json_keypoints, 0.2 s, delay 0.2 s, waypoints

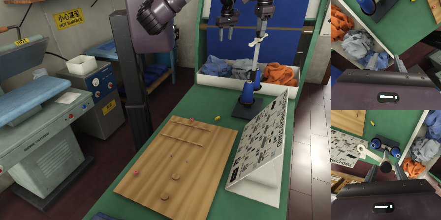R 552 -5 445, 0 0 -100, -1 100 0, 50. L 427 197 367, 0 0 -100, -94 -34 0, 46. Base. Camera 199 -1074 756, -11 82 -57, 99 7 -9
{"right": {"points": [551.5, -5.1, 564.9, 552.2, -40.4, 445.0, 551.8, 29.6, 444.8]}, "left": {"points": [427.1, 196.8, 486.8, 395.9, 185.8, 366.8, 457.9, 207.9, 366.7]}, "base": [0.0, 0.0, 0.000]}

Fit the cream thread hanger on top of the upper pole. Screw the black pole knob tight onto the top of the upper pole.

{"right": {"points": [551.2, -2.8, 565.7, 577.4, -27.0, 445.9, 526.1, 20.6, 445.5]}, "left": {"points": [427.1, 196.7, 487.0, 396.0, 185.6, 367.1, 458.0, 207.7, 367.0]}, "base": [-0.1, 0.1, 0.000]}
